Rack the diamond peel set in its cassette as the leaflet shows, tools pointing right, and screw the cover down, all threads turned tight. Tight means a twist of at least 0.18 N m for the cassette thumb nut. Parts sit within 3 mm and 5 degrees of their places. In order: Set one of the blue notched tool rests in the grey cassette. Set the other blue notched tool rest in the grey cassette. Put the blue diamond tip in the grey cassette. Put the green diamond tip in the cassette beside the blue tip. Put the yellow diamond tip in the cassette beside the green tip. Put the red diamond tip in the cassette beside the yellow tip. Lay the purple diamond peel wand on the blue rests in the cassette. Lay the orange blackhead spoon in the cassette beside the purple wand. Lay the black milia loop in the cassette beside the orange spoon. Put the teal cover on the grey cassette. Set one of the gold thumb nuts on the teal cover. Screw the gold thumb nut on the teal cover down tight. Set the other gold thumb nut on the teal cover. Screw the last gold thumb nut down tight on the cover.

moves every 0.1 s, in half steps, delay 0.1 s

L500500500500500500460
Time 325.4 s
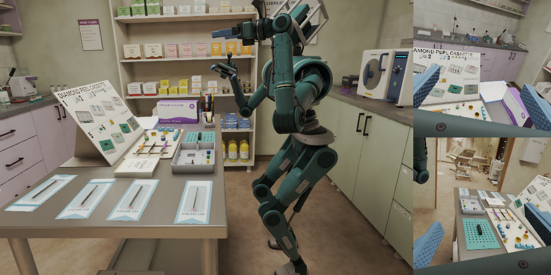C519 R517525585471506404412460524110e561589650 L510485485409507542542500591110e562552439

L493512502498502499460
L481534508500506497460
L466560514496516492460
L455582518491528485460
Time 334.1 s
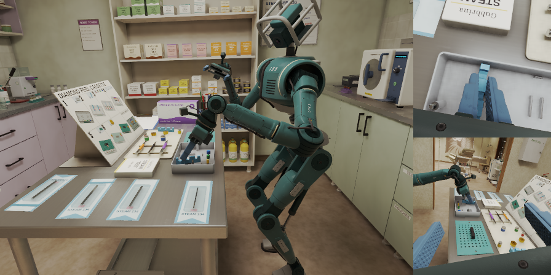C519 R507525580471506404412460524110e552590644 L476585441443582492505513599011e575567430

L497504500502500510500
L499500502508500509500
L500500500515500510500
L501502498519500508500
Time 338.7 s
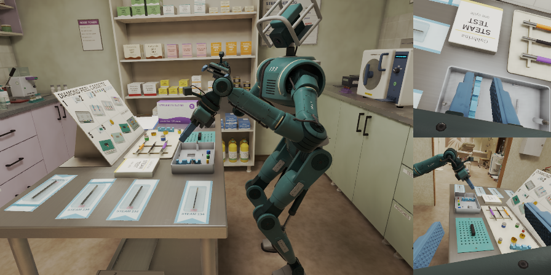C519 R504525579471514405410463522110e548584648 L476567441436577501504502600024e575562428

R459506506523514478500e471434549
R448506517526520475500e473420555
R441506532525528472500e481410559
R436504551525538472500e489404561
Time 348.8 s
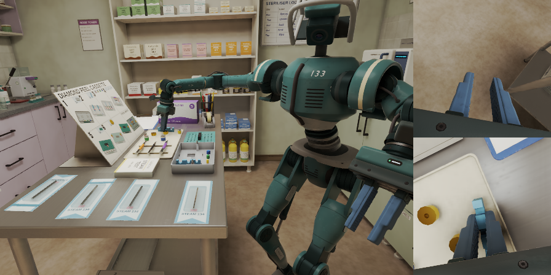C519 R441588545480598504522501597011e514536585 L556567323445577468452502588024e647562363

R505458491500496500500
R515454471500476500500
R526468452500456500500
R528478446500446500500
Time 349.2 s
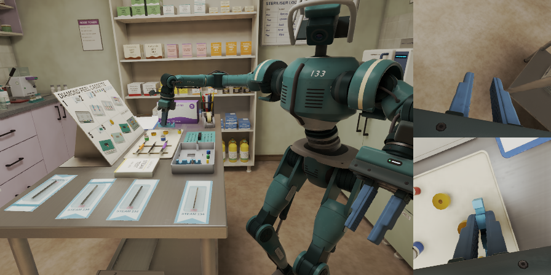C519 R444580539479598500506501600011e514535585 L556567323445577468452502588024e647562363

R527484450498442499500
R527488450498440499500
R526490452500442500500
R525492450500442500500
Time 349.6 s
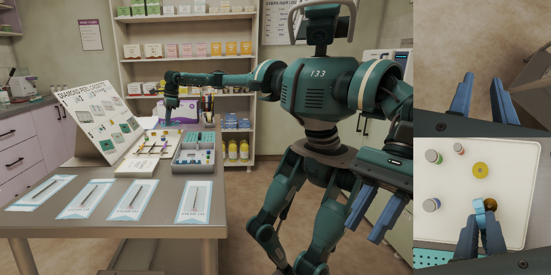C519 R450577528481598491463501593011e513535585 L556567323445577468452502588024e647562363

R525492450498442499500
R526492452498442499500
R526492452500442500500e488496490
R526492452500442500500e487500487
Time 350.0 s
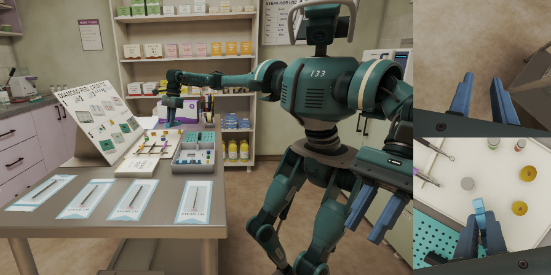C519 R455575518486598484427501568011e511535582 L556567323445577468452502588024e647562363

R527492450500442500500
R527496450500442500500
R526494452500442500500
R526492452498442499500
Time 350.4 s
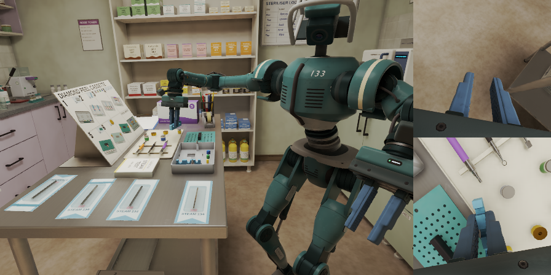C519 R461574507493598479405500531011e507537578 L556567323445577468452502588024e647562363

R526492452498442499500
R525494450500442500500
R525496450500442500500
R527496450500440500500
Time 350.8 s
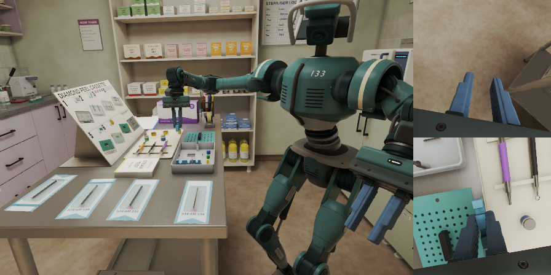C519 R467572496503597478401500488011e502540570 L556567323445577468452502588024e647562363

R527496450500442500500
R526498452500442500500
R526498452500442500500
R526500452499442502500
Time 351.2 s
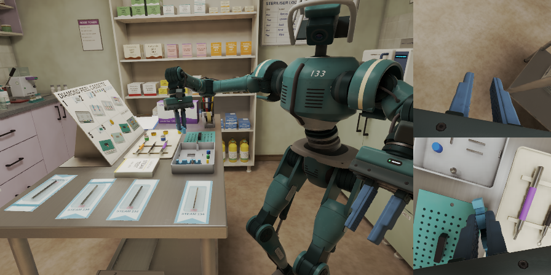C519 R473572486512597481416500447011e497542560 L556567323445577468452502588024e647562363

R526502452499442502500
R526504452502442501500
R525506450502442501500e480490445
R526508452500442500500e482482446
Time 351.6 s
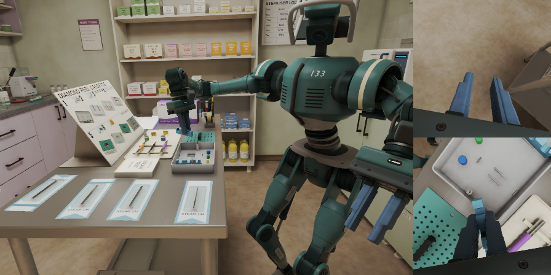C519 R478573475518598488447499415011e492542549 L556567323445577468452502587024e647562363

R525512453500442500500e485480452
R525520453500442500500e488486452
R524528455500446500500e490496448
R521538465500462500500
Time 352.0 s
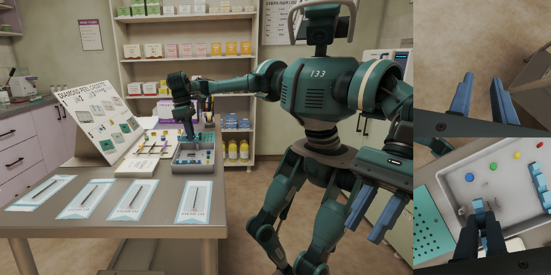C519 R484577465521598496486499401011e490540538 L556567323445577468452502587024e647562363

R512544479499480502500
R505530491499492502500
R503510497
hold
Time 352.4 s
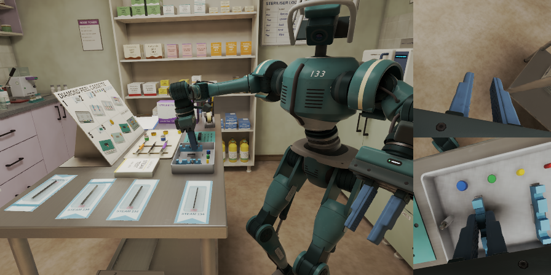C519 R485583462521598498496498400011e490542535 L556567323445577468452502588024e647562363

hold
R496508502488500508500
R496516502477500515500
R497514503480500512500
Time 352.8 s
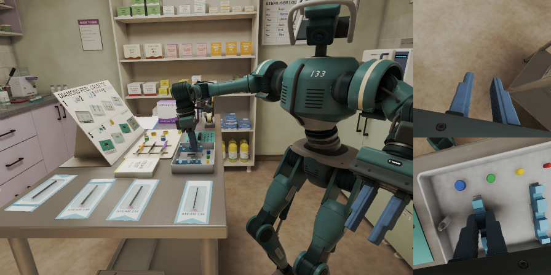C519 R485585462515598490496490401011e490543540 L556567323445577468452502588024e647562363

R499508502
R503506500497500497500
R506506499499500492500
R503504503503500490500
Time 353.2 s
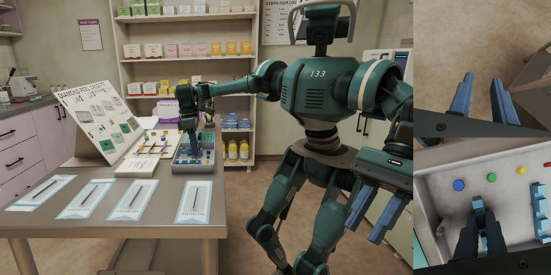C519 R485586463515598485496486401011e491544543 L556567323445577468452502588024e647562363

R503504503506500489500
R503502500514500489500
R503502500522500489500
R503500500515500494500
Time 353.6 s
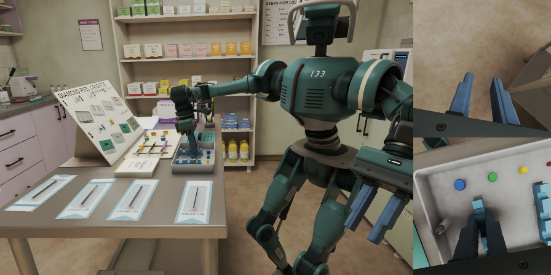C519 R485587463522597495495496400011e490544538 L556567323445577468452502588024e647562363

hold
R502500501501500498500
hold
hold
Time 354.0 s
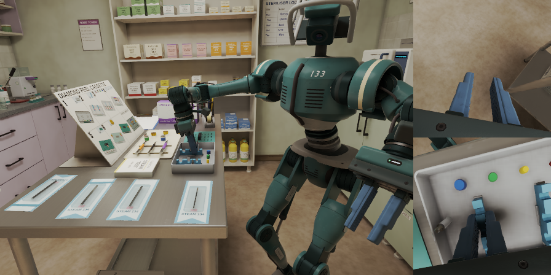C519 R485587463523597497495498400011e490544536 L556567323445577468452502588024e647562363

R500498500502500504500
R500496500501500508500
R497494500490500515500
R497494500481500521500
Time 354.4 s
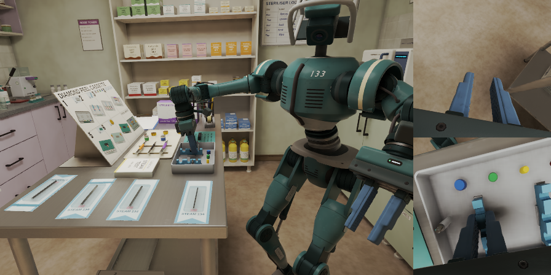C519 R485586462517598495495496400011e490543538 L556567323445577468452502588024e647562363

R497498500482500516500
R500504500
R501506498497500497500
R504506501499500492500
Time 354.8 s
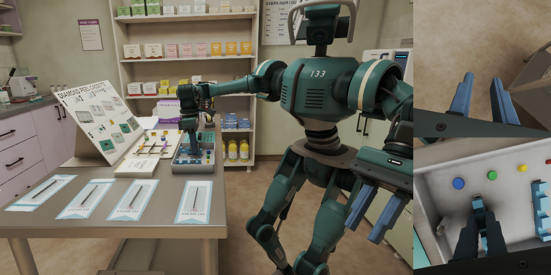C519 R485586463511599487495487401011e491544543 L556567323445577468452502588024e647562363

R503504503502500491500
R502502504506500489500
R500502500516500490500
R500502500520500491500
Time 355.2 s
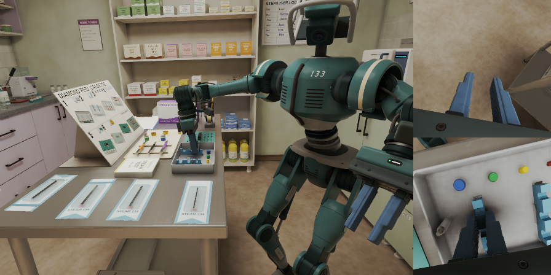C519 R485587463518598492495493400011e490544540 L556567323445577468452502588024e647562363

R500502500515500494500
hold
hold
hold
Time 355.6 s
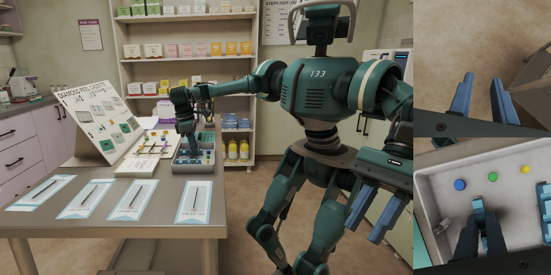C519 R485587463521598498495499400011e490544536 L556567323445577468452502588024e647562363

R499504502
R499508502
hold
hold
R499502502502500501513
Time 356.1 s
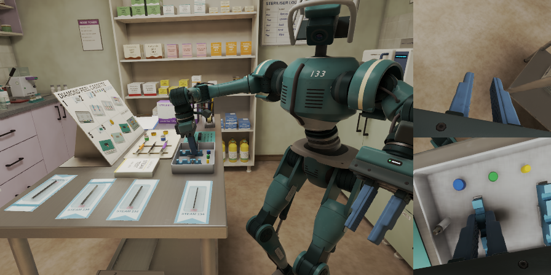C519 R485588463521598498495499400011e490544536 L556567323445577468452502588024e647562363

hold
hold
hold
hold
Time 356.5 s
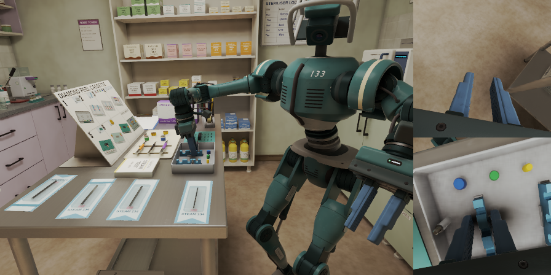C519 R485588463521598499495500400024e490544536 L556567323445577468452502588024e647562363

hold
R498480499500500500511
R497458500498504499500
R490442512499520494500
R482440529499536489500
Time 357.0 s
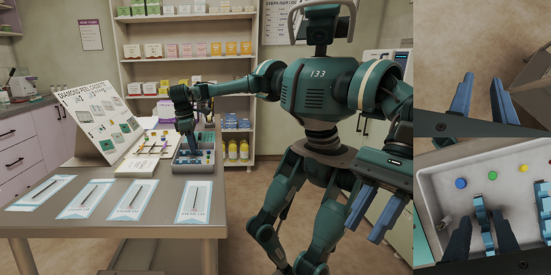C519 R484582463521598497492499400035e490541537 L556567323445577468452502588024e647562363

R473452543497546487500
R471470551496552486500
R469482554496554486500
R467488556493554487500
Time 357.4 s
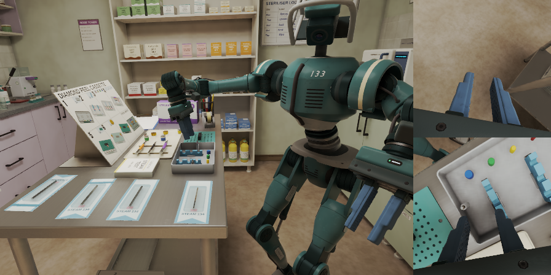C519 R479573473528595486458499409035e492539549 L556567323445577468452502588024e647562363

R468494559492554488500
R469498560492554488500
R469500557490554490500
R466502558488554490500
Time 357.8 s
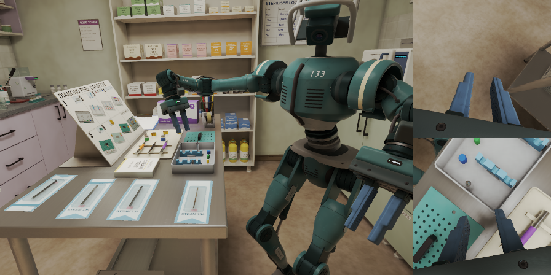C519 R472572485528591470426500433035e498539564 L556567323445577468452502588024e647562363

R467504560488554490500
R468504559488554493500
R469504557488554496500
R467504556487554497500
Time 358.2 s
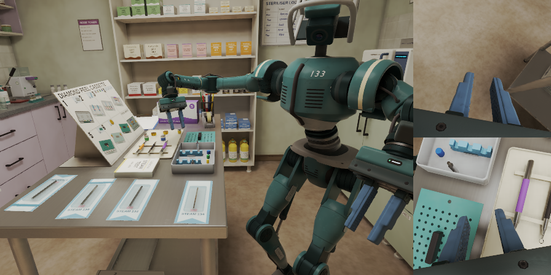C519 R464572498517586452405501468035e508537579 L556567323445577468452502588024e647562363

R466506558486554499500
R466508558486554499500
R465510556486554499500
R464510554486550501500
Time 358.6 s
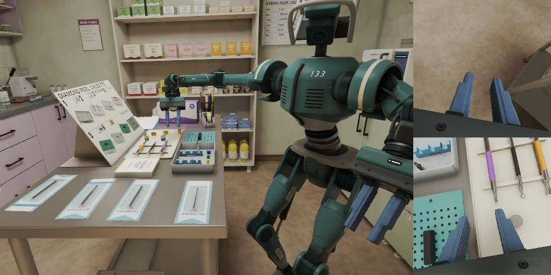C519 R457573510496580440400502508035e520531590 L556567323445577468452502588024e647562363

R465514544490536502500
R468518530496520502500
R479514514
R495506503500502500500
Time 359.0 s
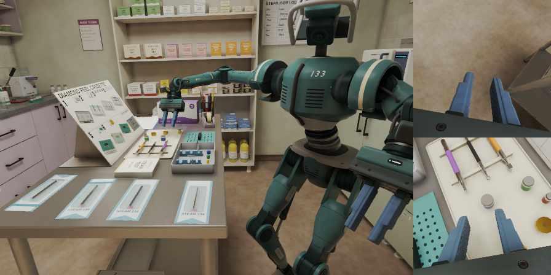C519 R450576518482576438405502531035e523529592 L556567323445577468452502588024e647562363

hold
hold
R494508488
R489518476
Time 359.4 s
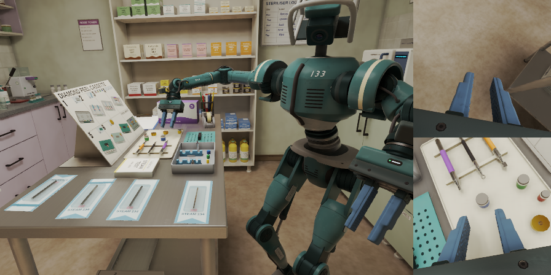C519 R449577518481576438405502531035e522529592 L556567323445577468452502588024e647562363

R486526466500500503500
R487530462
R491526464
R491520472
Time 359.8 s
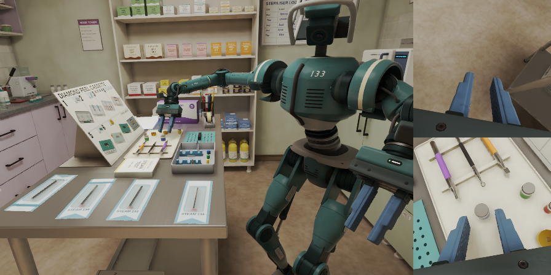C519 R447583511480576438405501531035e517534588 L556567323445577468452502588024e647562363

R496512486
R498504496
hold
hold
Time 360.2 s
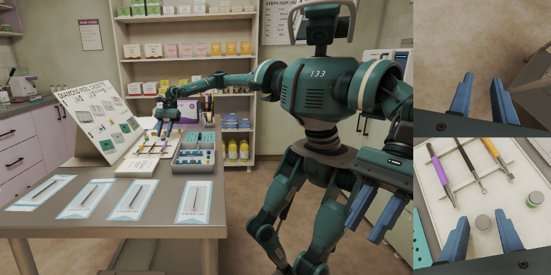C519 R446585508480576438405501531035e516535587 L556567323445577468452502588024e647562363

hold
R500500500500500500465
hold
hold
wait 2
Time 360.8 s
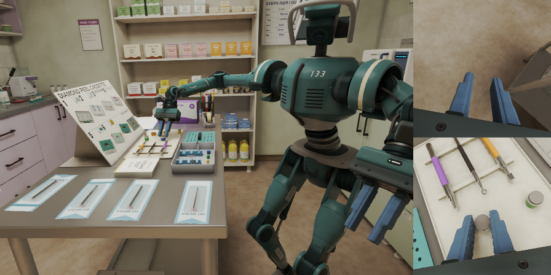C519 R446585508480576438405501531021e516535587 L556567323445577468452502588024e647562363

hold
R500480500
R503458497
R517438485500508500500
R535432469500520500500
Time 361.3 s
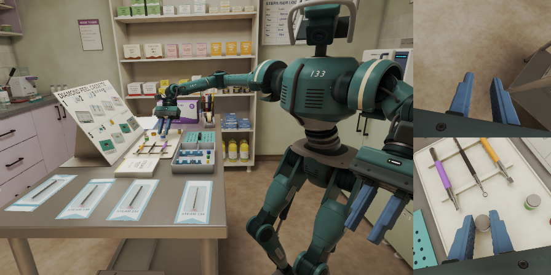C519 R446579508480576438405501532021e517533588 L556567323445577468452502588024e647562363

R552444458500534500500
R562462449500544500500
R567476443500548500500
R567482443498550499500
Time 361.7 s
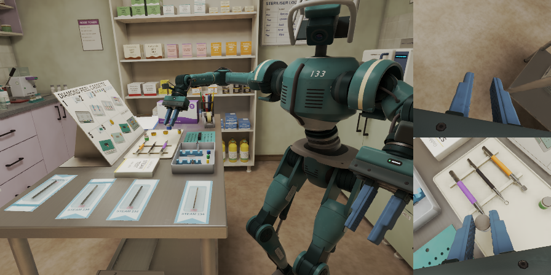C519 R458569498465577447417500556021e519531589 L556567323445577468452502588024e647562363

R568488442498552499500e455518463
R570492439500554500500
R569494440499554502500
R571500441497554500500
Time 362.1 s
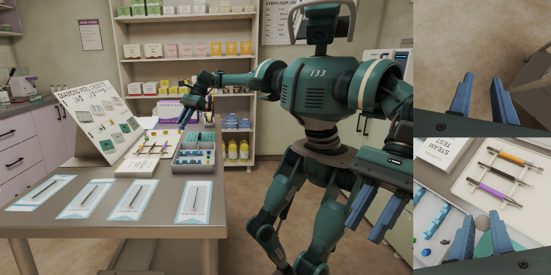C519 R474567486448577464444501583021e506537577 L556567323445577468452502587024e647562363

R571506441498556499500e413540344
R572516440500556500500e422520326
R565528445500554500500e445492332
R559544453501550498500e467452347
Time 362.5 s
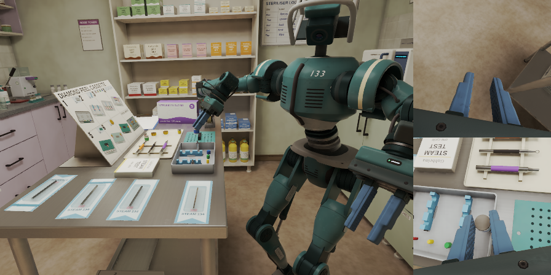C519 R489569473437577486480502598021e491542543 L556567323445577468452502587024e647562363

R541550469501538498500e483446394
R521550484500522500500e496466438
R509536495e499490479
R503516500498502499500e500500497
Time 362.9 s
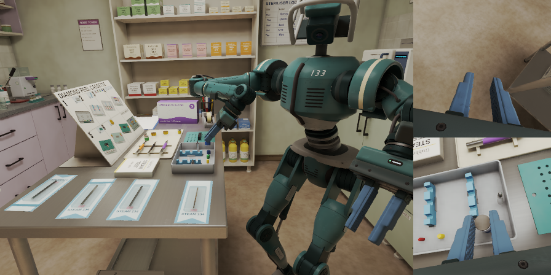C519 R496579467436577502504501600021e488534527 L556567323445577468452502587024e647562363

hold
hold
R500502500503500500500
R500508503503502500500e499490494
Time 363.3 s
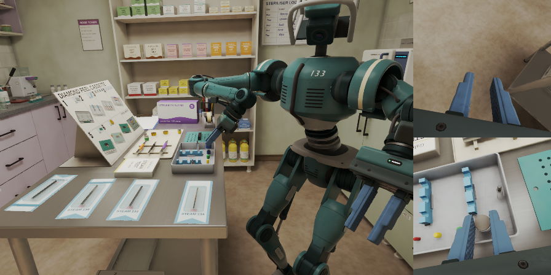C519 R497580467436577502504502600021e488534527 L556567323445577468452502588024e647562363

R500510503e498486499
R499506502e499488502
R500506500e498486499
R500506500e500486497
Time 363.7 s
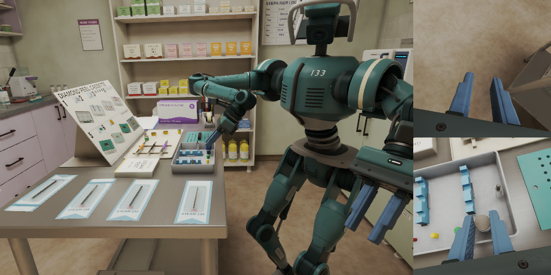C519 R496582467436577503505500600021e488531526 L556567323445577468452502588024e647562363

Re500490497
R500502500
hold
hold
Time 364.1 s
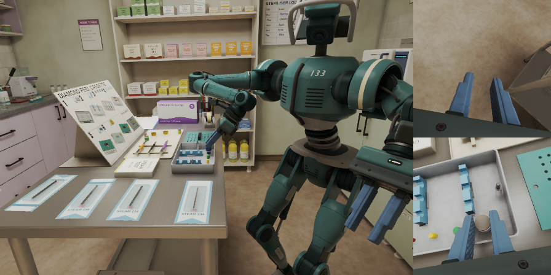C519 R496583467436577503505500600021e488530526 L556567323445577468452502588024e647562363

R500500500
R500504500
R500510500
R500512500e498498496
R500512500e500492497
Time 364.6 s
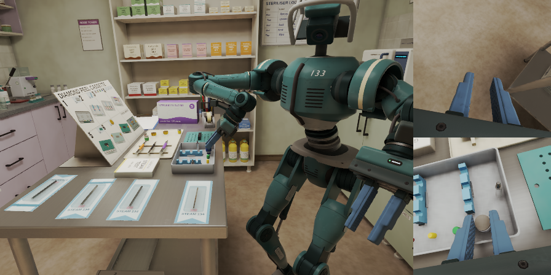C519 R496584467436577503505501600021e488531526 L556567323445577468452502588024e647562363

R500508503
hold
hold
R500500500500500500510
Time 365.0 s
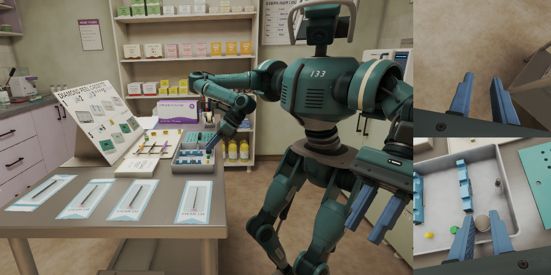C519 R497585467436577502505501600021e488530525 L556567323445577468452502588024e647562363

R500500500500500500508
hold
hold
hold
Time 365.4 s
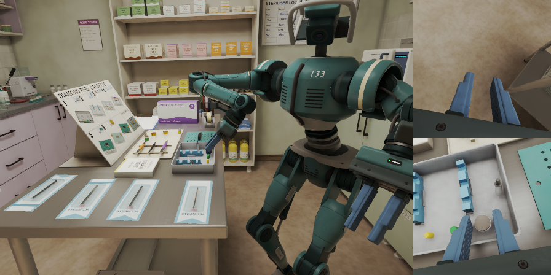C519 R497585467436577502505501600029e488530526 L556567323445577468452502588024e647562363

hold
R504478501500500500505e502472494
R503454505e503444503
R476446527e509430540
R441454550501502498500e511444591
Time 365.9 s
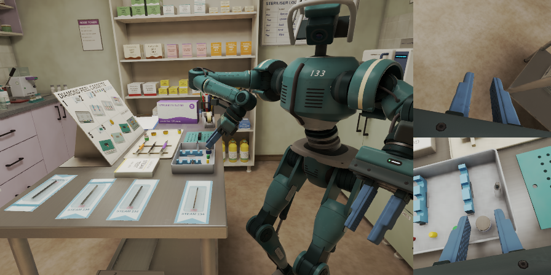C519 R497579468436577502505501600034e489521529 L556567323445577468452502588024e647562363

R420466564
R415476567
R413480566
R412482565
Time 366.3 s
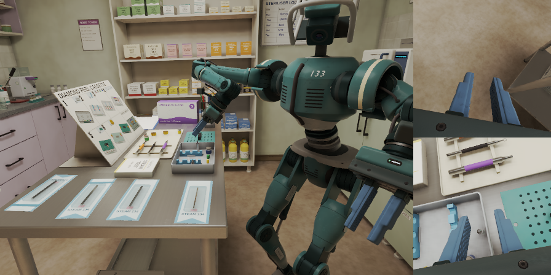C519 R480572481437578503506501600034e494518554 L556567323445577468452502588024e647562363

R412486565
R410488566
R410492566
R409498565502500501500
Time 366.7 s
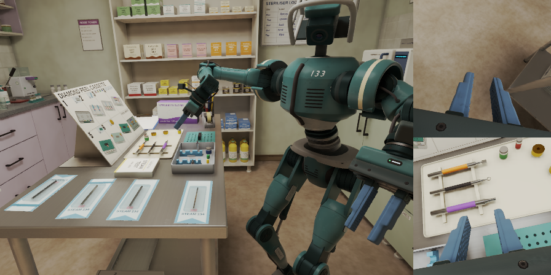C519 R460569496437577503506501600034e502522570 L556567323445577468452502588024e647562363

R408510562
R413520556
R433532541500498500500
R456536523
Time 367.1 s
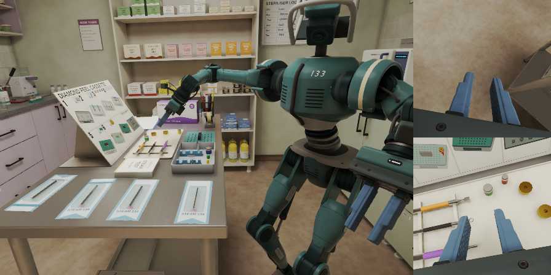C519 R441572508436577503506501600034e505526576 L556567323445577468452502588024e647562363

R478526508
hold
hold
hold
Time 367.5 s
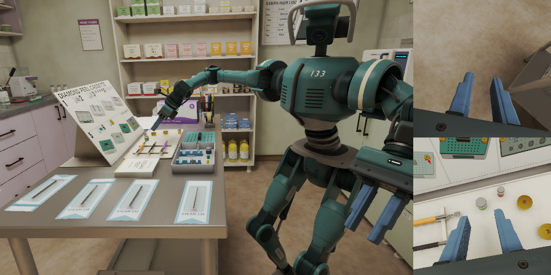C519 R437576510436577503505501600034e505526576 L556567323445577468452502588024e647562363

hold
R490512500
R477522500
R465532502e490496487
